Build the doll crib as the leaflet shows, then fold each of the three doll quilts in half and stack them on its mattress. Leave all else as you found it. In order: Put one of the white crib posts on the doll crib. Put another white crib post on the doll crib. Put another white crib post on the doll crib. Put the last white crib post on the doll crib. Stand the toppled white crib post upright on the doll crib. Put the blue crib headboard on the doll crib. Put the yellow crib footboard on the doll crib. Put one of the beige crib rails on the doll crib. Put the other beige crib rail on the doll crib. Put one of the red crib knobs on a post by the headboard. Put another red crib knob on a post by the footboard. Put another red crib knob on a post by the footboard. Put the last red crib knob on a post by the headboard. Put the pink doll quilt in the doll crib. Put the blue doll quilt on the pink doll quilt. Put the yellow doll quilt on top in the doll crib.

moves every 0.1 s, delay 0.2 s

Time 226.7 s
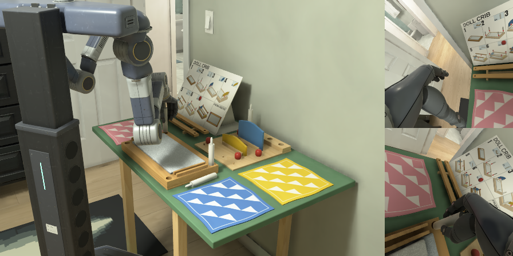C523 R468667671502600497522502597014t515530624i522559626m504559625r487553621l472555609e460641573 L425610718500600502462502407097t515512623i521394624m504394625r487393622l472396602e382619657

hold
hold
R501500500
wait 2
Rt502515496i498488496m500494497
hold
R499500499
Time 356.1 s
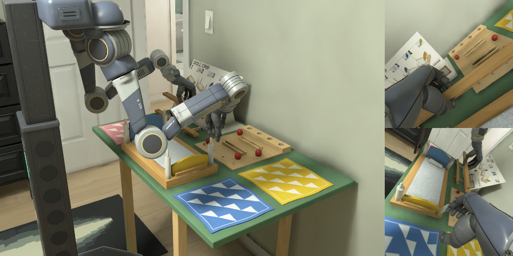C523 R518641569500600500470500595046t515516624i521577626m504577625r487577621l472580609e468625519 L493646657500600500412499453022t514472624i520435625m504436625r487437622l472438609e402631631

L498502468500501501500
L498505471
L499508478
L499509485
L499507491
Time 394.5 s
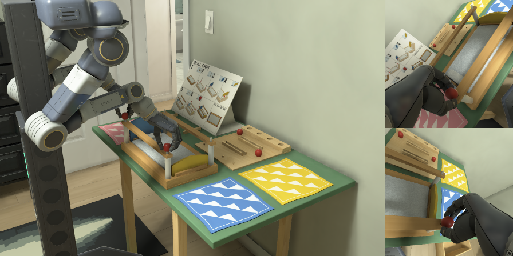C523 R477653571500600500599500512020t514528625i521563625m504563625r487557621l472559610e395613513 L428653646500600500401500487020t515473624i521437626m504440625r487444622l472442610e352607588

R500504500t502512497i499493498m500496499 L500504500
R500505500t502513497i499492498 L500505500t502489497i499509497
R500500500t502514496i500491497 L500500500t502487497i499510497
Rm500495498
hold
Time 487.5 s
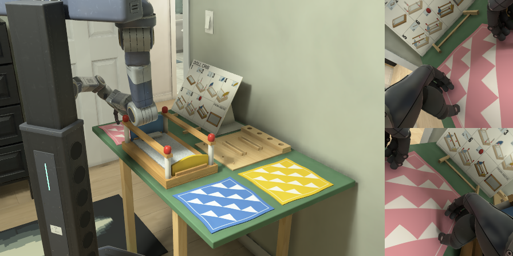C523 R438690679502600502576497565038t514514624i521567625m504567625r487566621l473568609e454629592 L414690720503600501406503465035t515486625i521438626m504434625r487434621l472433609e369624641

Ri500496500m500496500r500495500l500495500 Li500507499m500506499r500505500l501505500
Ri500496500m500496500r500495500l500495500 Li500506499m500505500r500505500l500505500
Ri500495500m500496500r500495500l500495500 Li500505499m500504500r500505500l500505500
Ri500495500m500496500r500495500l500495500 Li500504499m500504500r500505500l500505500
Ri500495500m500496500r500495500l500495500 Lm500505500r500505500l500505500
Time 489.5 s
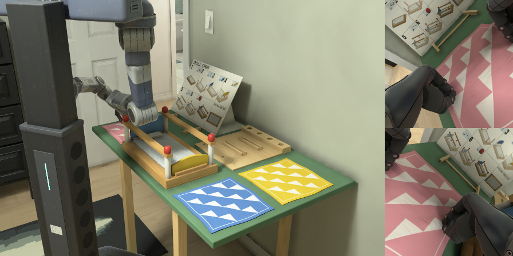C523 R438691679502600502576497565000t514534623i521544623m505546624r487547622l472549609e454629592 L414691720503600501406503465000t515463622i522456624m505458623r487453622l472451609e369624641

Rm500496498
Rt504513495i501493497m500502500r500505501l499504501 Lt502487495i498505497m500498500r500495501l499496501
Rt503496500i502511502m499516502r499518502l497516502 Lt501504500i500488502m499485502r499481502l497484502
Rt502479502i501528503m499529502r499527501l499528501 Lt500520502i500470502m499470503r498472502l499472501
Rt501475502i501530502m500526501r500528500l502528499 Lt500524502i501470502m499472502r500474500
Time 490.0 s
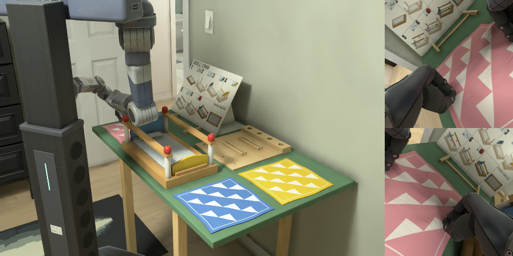C523 R438691679502600502576497565000t513538623i520545624m504545624r487548622l472550610e454629592 L414691720503600501406503465000t515463622i521455624m505457623r487452622l472450610e369624641

Ri500525499m501519499r501516498 Li499475499m500480500r502485498
Rt500487500i500517498m501513499r501508498 Lt500514501i499480497m500481499r502492498l502492498
Rt500490500i500507499m500507500l500502499 Lt500511500m500485499
Rt500490500i500501501m500502501 Lt500510500i500498500m500489499
Rt500491500 Lt500510500i501505502m500501500
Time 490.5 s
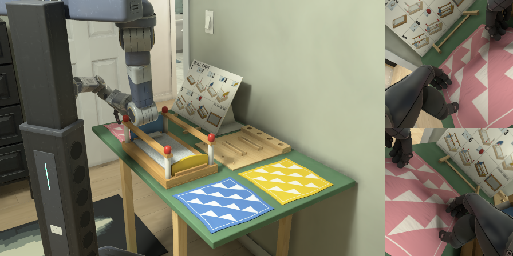C523 R438690680502600502576497565046t515518624i521579625m504578625r487580622l473582610e454629592 L414690720503600501406504465046t515482624i521420625m504422625r488421622l471421610e369624641

Ri500498500m500499500 Lt500507500i501503502m500502501
R499501498 Lt500494500i500503501m500501501r500501500
Rt500496500 Lt501484499i500506500m500501500
R499502498t500497500 L499502498t501477497i499509499m500504500
Li500508499r500501500l500501500
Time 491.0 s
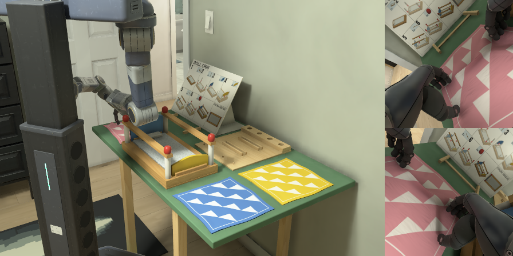C523 R438690680502600502576497565054t515511624i521580625m504580625r487581621l472583609e454629592 L414690720503600501406503465056t515487624i521418625m504415625r488419622l472418609e369624641

R500502499 Lt501488498m500505500r500504500l500504500
Rt500498501 Lt500499501m500504500r500506500l500506500
Lt499521503i500494501m500501500r500498500l500498500
Li500492501
Rt501499500 Lt499519501i500491500
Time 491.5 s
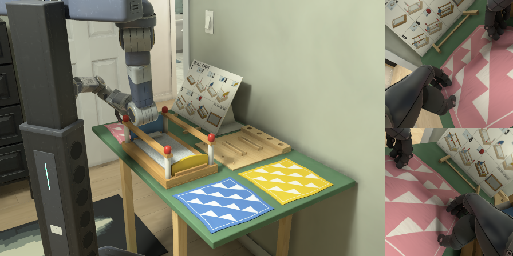C523 R438690680502600502576498565054t515511624i521580625m504580625r487581621l472583609e454629592 L414691720503600501406504465028t516466622i521426625m504420625r488423622l472421609e369624641

Rr500498500l500498500 Lt500516501i500497500
Rt501505500i500497500m500499500r500494500l500494500 Lt500514501i500501500
Rt501510500i500495500m500497500r500494500 Lt500513500
Rt500502500i500501500m500501500r500502500l500503500 Lt500513500
Rm500501500l500505500
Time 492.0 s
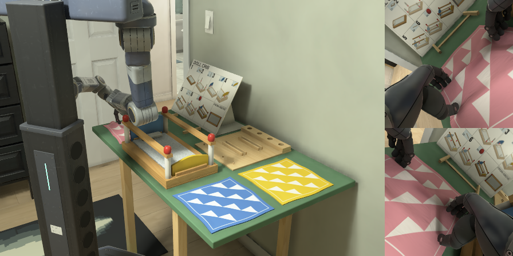C523 R438690679501600502576498565053t515511624i521579625m504580625r487579621l472580609e454629592 L415690720503600502406504465050t515483624i521418625m504420625r488419622l472417609e369624641

Rt500501500 L499502499
hold
Rt501502500 Lt500507500
Lt500506500
Rt501503500
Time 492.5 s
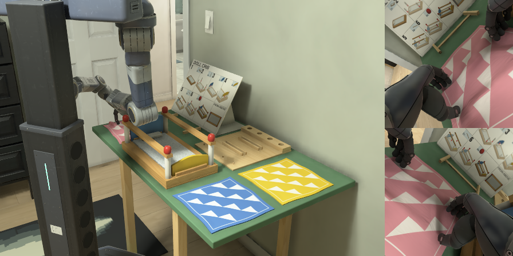C523 R438690679501600502576498565053t515512624i521580625m504580625r487581621l472583609e454629592 L415690720503600501406503465054t515489625i521419625m504420625r488419622l472417609e369624641

Lt500505500
Lt500505501
Rt501503500 Lt500504501
R501501499
R501497499t501504500 L498500498
R501494500 L499498498t499504500
R503495502t500501500 L499498499500500501500
R506498503500500500500t500498500 L499498499500500501500t500500499
R507499503t499498500 L500498499500500501500t500496499
R507500503 L500499499499500501500
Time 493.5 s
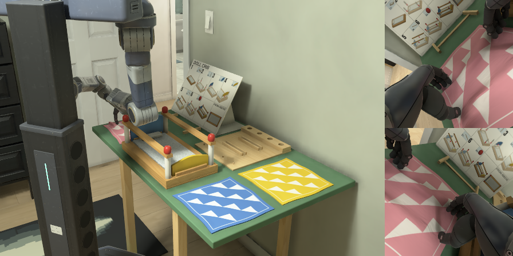C523 R439689680502600502576497565050t516515624i521580625m504580625r487581621l472583609e454629592 L414690720502600501406502465058t515492625i521419625m504420625r488419622l472417609e369624641

Lt500497500
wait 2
Lt500499500
hold
R500501499 L500500499
R501503499 L500502499
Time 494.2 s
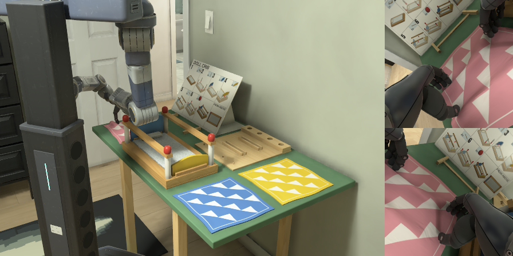C523 R441689681502600501576498565051t515514624i521580625m504580625r487581621l472583609e454629592 L414690720501600500406501465053t515487624i521419625m504420625r488419622l472417609e369624641

R500504499 L500503499
R500504499 L500503499
R500504499 L500504499
Rt501499500
Lm500499500
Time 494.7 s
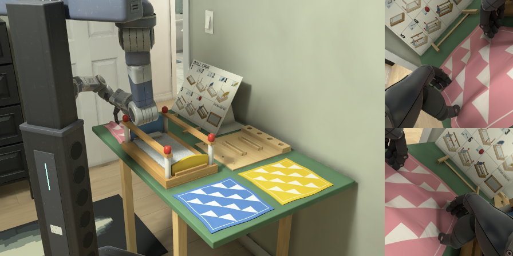C523 R441690681502600502576498565051t514514624i521580625m504580625r487581621l472583609e454629592 L414691720501600500406501465053t515487624i521419625m504420625r488419622l472417609e369624642

R501505499 Lm500499501
hold
R500504498t502499501 L499503498m499498501
hold
Rt503499501 Lt499498501
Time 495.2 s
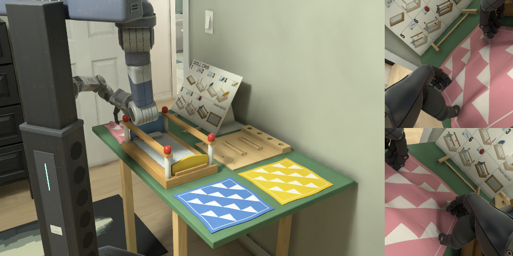C523 R441691681501600501576498565052t514513624i521580625m504580625r487581621l472583609e454629593 L414691720501600500406501465053t515488624i521420625m504421625r488419622l472417609e369623642

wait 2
Lm500498500
R500504498499501500500t504499500 L500503499500500500500t500499500
Lm500498500
R500504498500500500500 L500503499500500501500t500499499
R500504498499500501500
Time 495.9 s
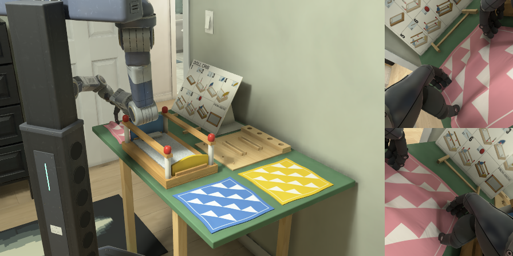C523 R441690681501600501576499565051t514514624i521580625m504580625r487581621l472583609e454629593 L414690720500600500406500465052t515487625i521420625m504420625r488419622l472417609e369624642

Rm500501500
R500503498 Lm500498501
L499504499t500501500
R500504498m500501501 L500504499499500501500
hold
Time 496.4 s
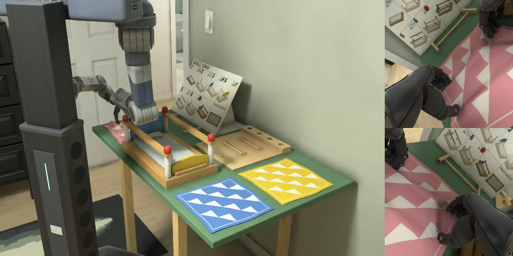C523 R441691681500600500576500565052t516513624i521580625m504580625r487581621l472583609e454629593 L414691720500600500406500465052t515486624i521420625m504420625r488419622l472417609e369624642

hold
L499504498i500499500
Rt501499500
hold
Rm500501501
Ri500499500m500500501r500499500l500499500 Lt500499500i499500500m500498501r500501500l500501500
Rt499509500i500491500m500491500r500491500l500491500 Lt500491500i500509500m500508501r500509500l500509500
Rt499506500i500497500m500499500r500494500l500494500 Lt500494500i500503500m500501500r500506500l500506500
Rt500517498i500493499m500496499r500496500l500496500 Lt501485498i500508499m500505499r500505500l500504500
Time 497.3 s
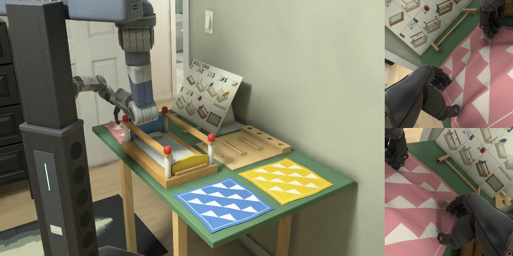C523 R441691681500600500576500565052t516513624i521580625m504580625r487580621l472582609e454629593 L414691720500600500406500465051t515486624i521420625m504420625r488420622l472418609e369623642

Rt501526494i500489498m500492498r500498500l500498500 Lt502476494i500512497m500509498r500504500l500503500
Rt502527494i500488498m500491499 Lt502476494i500513498
Rt502520494i500489498m500491499r500495500l500496500 L498504498t501484495i500511498m500510499r500504500l500505500
Rt501510497i499488498m500493499r500494500l500494500 L498504497t500492498i500507499m500510499r500505500l500506500
R499504497t500504499i499489498m500494499r500493500l500493500 Lt498515505i500494502m500498501r500503500l501503500
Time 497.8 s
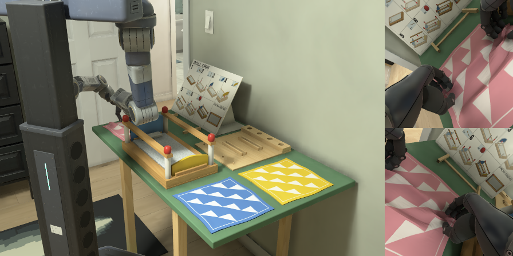C523 R442691682500600500576500565016t517540620i521570624m504571624r487573621l472574609e454629593 L415691721500600500406500465013t517459619i521437623m504426624r488429622l472427609e369623642

Rt499499502i500493499m500496500r500495500l500494500 L497504497t499508504i500498501m500499501r500503500l501503500
Rt499494503i500497500m500498501r500496500l500496500 Lt500501501i500501500m500500501
Rt499492504i500499501r500496500l500496500 Lt499511502i500493502m500503502r500497500l500497500
R500500500500500500500t499492503m500500501r500496500l500497500 L500500500500500500500i500491502m500504502
Rt499496502m500499501l500497500 Li500490502
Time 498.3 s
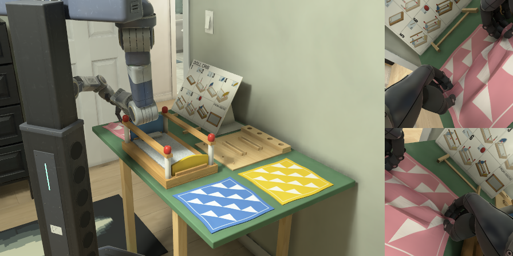C523 R441691682500600500576500565007t516542620i521563624m504564624r487564621l472566609e454629593 L414691720500600500406500465016t516463622i521437624m504428624r488434622l473432609e369623642

Ri500499500r500498500 Lt500504501i500495501m500503501
Rt500501500i500499500m500499500r500498500l500498500 Li500499500
Ri500498500m500498500 Li500502500m499502500
Ri500499500
Rr500499500l500499500 Lt500497500i500504499m499506499r500503500l500502500
Rt501506498i500496499m500498499 Lt500495500i500507499m500507499r500506500l500505500
R499502499t501513496i500492498m500496499r500499500l500499500 Lt500495500
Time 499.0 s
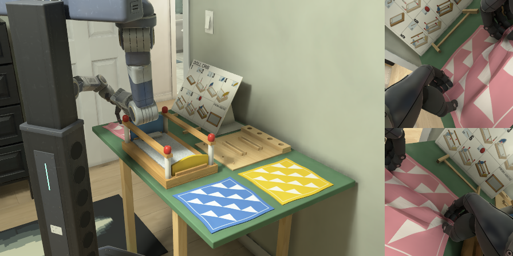C523 R442691682500600500576499565009t516537623i520561624m504562625r487559621l472561609e454629593 L415690721501600500406501465031t515476624i521429626m504431626r488430622l473428609e369623642

Rt501512496 L499503498t500494500i500504500m500506500r500506500l500505500
R500503498i500493498m500497499r500499500l500499500 Lt500494499i500504500m500505500r500506500l500505500
Rt501509497i500492498m500496499r500498500l500498500 Lt500498499i500504500m500505500r500506500l500505500
L500503499i500504500m500506499r500506500l500505500
Li500504501m500506500r500506500l500505500
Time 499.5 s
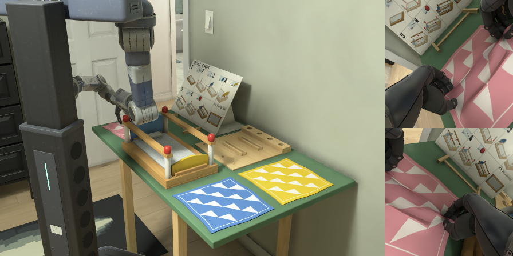C523 R442691682500600501576499565001t516543621i520559624m504560624r487558621l472560609e454628593 L414690721500600500406500465020t515473625i521437625m504439626r488439622l472435609e369623642

R499503498t501510496i500491497m501496499r500498500l500498500 Lt500499500i500504500m500505500r500506499l500505500
Li500506500m500506500r500506499l500505500
Li500507499m500501499r500505500l500506500
Rt500511496m500496499 Li500506500r500504500l500506500
R499502498 L498504498i500506499r500503500l501506500
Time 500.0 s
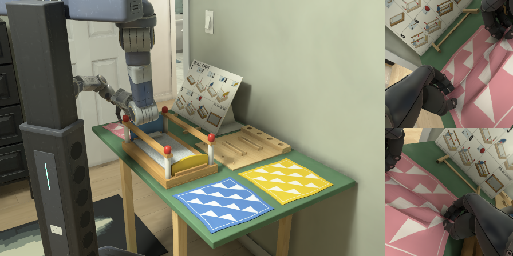C523 R442691682500600501576499564001t517543622i521558624m504559624r487555622l472557609e454629593 L415690721500600501406501465014t515472624i521443626m504444626r488448621l472443609e369623642

L498504498i500506499
Rm500495498r500499500 Lt500493499m501501500l500501500
Lt501485496i499508497m501504499
R499503499 Lt502478493i498512495m500506498l500501500
Lt501481494i498513495m500506498l500501500
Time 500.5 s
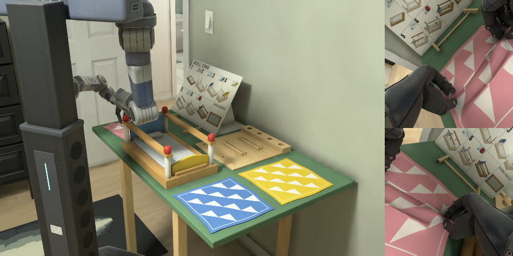C523 R442691682500600501576499565001t517543622i521558625m504559625r487555622l472556609e454629593 L415690721501600501406501465010t515471624i522448626m504445625r488452622l473451610e369623642

Rt501511495
Lt500485495i499514494
Li499514494m500505498
R499502498 L497503498t500484494
Li498515494
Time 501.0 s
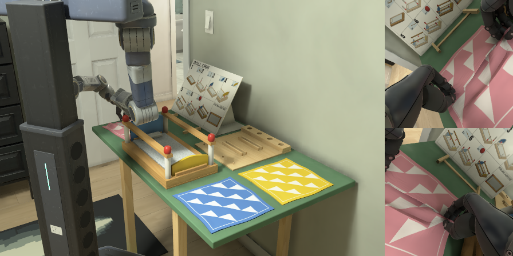C523 R442691682500600501576499565001t517543622i521558625m504559625r487554622l472556609e454628593 L415690721501600500406501465000t517462623i521449626m504448625r488453622l472451610e369623642

hold
Lm501504499
Li497516494
hold
L499500499500500500500t500485494m500504498
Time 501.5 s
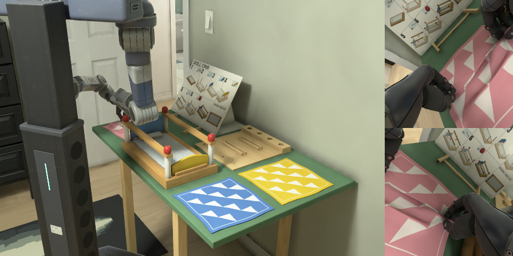C523 R442691682500600501576499565001t517543622i521558625m504559625r487554622l472556609e454629593 L415690721501600500406501465000t517460623i523449626m504451624r488453622l472451610e369623642

L498499497t499491497i497508497m500498500r499495501l499495501
L497500495499500501500t498506500i498493500m500485501r499485501l498487501
L496499495t498519502i499478501m500478502r499475501l499475500
L496497496t499523502i499474500m500477501r500481500l501477499
L497495497t499517501i498480499m500485500r501491499
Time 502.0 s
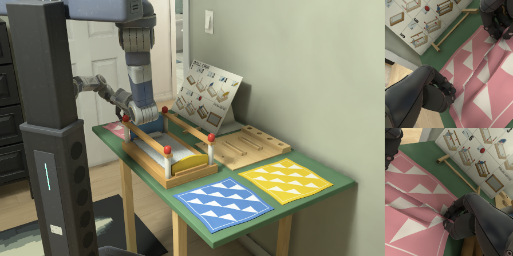C523 R442691682500600501576499565001t517543622i521558625m504559625r487554622l472556609e454629593 L414690720500600500406500465003t516463623i522447626m504443625r487443622l471442611e369624641

L497494497t500507500i499492499r501493499l502493499
hold
hold
hold
hold
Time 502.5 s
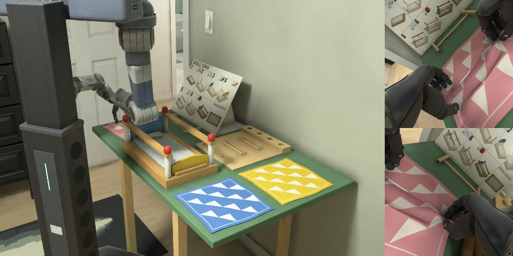C523 R442691682500600501576499565001t517543622i521558625m504559625r487554622l472556609e454629593 L412688719500600500406500465045t515483624i521423626m504424625r488424622l473422609e368625640

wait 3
L500500499
L501502500500501501500
L501503500
L501502500500500501500
L501501500
hold
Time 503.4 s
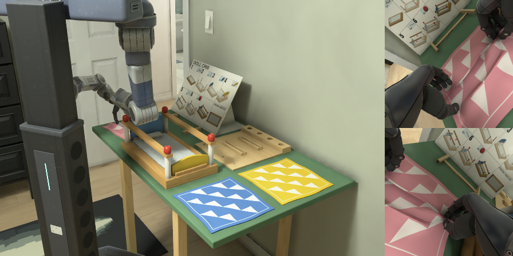C523 R442691682500600501576499565001t517543622i521558625m504559625r487554622l472556609e454629593 L413690719499600499406498466045t515483624i521423626m504423625r488423622l473422609e368624640

hold
hold
hold
L500500499
hold
L500500499
L500500499
hold
L500500499
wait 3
Lt500508500i500492500m500492500r500492500l500491500
L501500500t500516500i500485500m500484500r500484500l500486499
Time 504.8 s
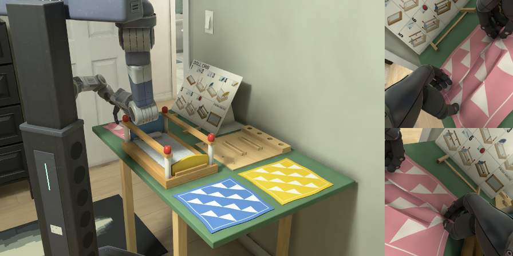C523 R442691682500600501576499565001t517543622i521558625m504559625r487554622l472556609e454629593 L413690719498600500406498465045t515483624i521423626m504423625r488423622l473422609e369624641

L502500501l500488498
L503500501i500490499m500491500
L503500501i499495499m500495500l500498499
L503500500i500499500m500496500
L503501500m500496500
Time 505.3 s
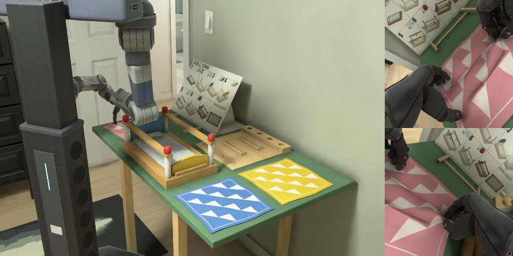C523 R442691682500600501576499565001t517543622i521558625m504559625r487554622l472556609e454629593 L414690720498600500406498465076t515498624i521407625m504409625r488408622l473409609e369624641

L502501501
L502500501
L503500501m500496501
L503501501
L503501500
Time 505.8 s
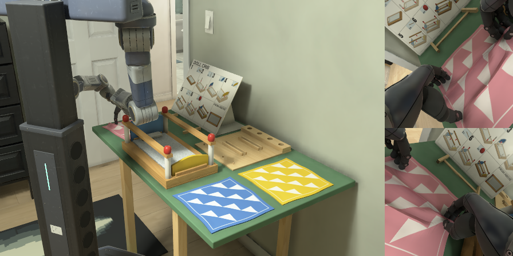C523 R442691682500600501576499565001t517543622i521558625m504559625r487554622l472556609e454629593 L415690721498600500406498465077t515499624i521407625m504408625r488407622l473409608e370623643

L502501500m499495501
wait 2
Lm499494501
Lm499493501
L499499499500500500500t500495500i500505500m500504500r500504500l500505501
L498498498
L496497498499500499500t500495500i500505500r500505500
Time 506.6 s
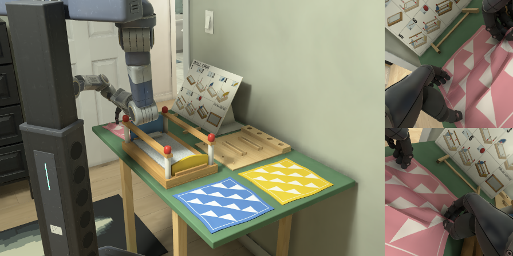C523 R442691682500600501576499565001t517543622i521558625m504559625r487554622l472556609e454629593 L416690721499600500406499466076t515499624i521407625m504409625r488407622l473409608e370623643

L495495498t500495500i500505500m500505500r500505500l499499499
L496495498500499499500t500495500i500505500m500504500r500505500l499497498
L497498497t500498500i500501500m500501500r500506500l499500498
L497501497t500492500i500504500m500502500r500502500l499497498
L497501498t500497500i500502500m500501500
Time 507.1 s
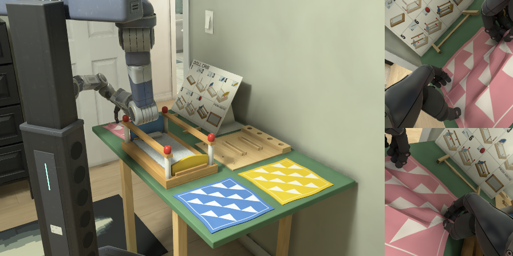C523 R442691682500600501576499564001t517543622i521558625m504559624r487554622l472556609e454629593 L415689720500600499406500465061t515491624i521416625m504416625r488415622l474417611e369624642

L498500498t500491500i500506500m500504500
Lt500503500i500499500m500501500
Lm500499500
hold
Lt500502500m500499500
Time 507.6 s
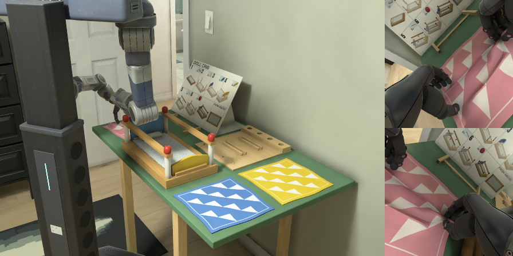C523 R442691682500600501576499564001t517543622i521558625m504559624r487554622l472556609e454629593 L413689720500600499406500465051t515484625i521420625m504419625r488417622l473415609e369624641

L500500499
L500501499
L499502499
L500503500
L500503500
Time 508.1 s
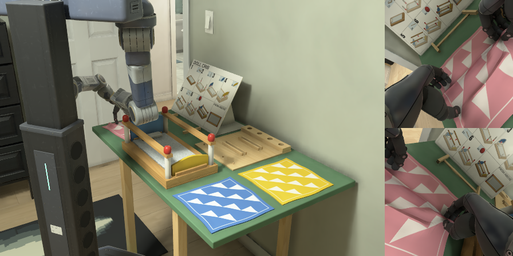C523 R442691682500600501576499565001t517543622i521558625m504559624r487554622l472556609e454629593 L414690719500600499406500465058t515489624i521417625m504417625r488417622l473415609e369624641

L500502499
L499503499
hold
L499503499m499499500
L499504499
hold
Lt499499500
Lm499498501
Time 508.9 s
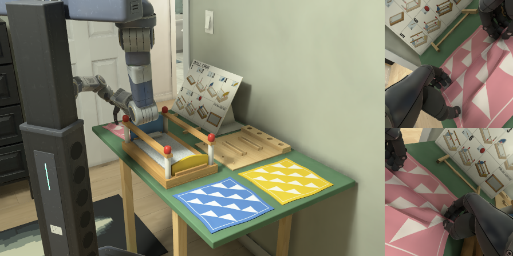C523 R442691682500600501576499565001t517543622i521558625m504559624r487554622l472556609e454629593 L414691720500600499406500465058t515490624i521418625m504418625r488417622l473415609e369624642

hold
L499503499
hold
Li499499500
hold
L499503499501500499500t499498500
Lm499497501
L499504499500500499500
Li501500500m500498501
hold
L499503498
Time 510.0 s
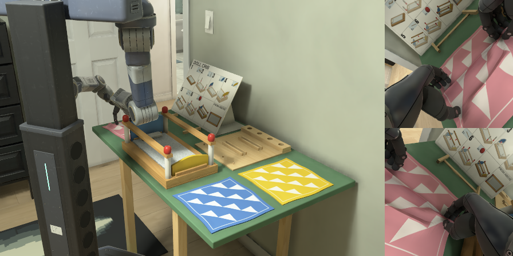C523 R442691682500600501576499565001t517543622i521558625m504559624r487554622l472556609e454629593 L414690720502600500406502465059t515490624i520417625m503417626r488417622l473415609e369624641

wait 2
Lm501499500
Lt498498500
hold
Lt498497500
L500503499t499494500i500505500m500505500r500505500l500506500
L501503499t500495500
L502503500i500505500m500506499r500505500l500506500
L502503500t500499500i500505500m500506499r500505500l500506500
